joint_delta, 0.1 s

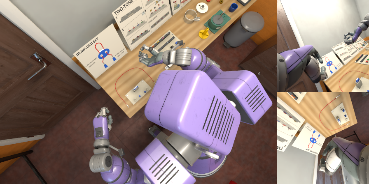R joints 43 32 -19 143 -144 79 43, 482 -95 340, 94 32 12, -2 38 -92, 4, tips 18 33 105, 18 60 107, 6 43 74, -10 41 66. L joints 8 26 39 144 83 -74 -9, 357 220 300, 37 -49 -79, -76 33 -56, 5, tips 18 -32 106, 18 -61 107, 6 -44 74, -10 -40 66. Torso joints 469. Base. Camera 229 145 1038, 14 -13 -98, -68 -73 0

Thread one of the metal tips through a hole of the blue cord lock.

R416457536499495501600502t499499500i499502501m500500500r500500501 L492505411499434516388501t500500501i500499500m500500501r500500500 B500500500
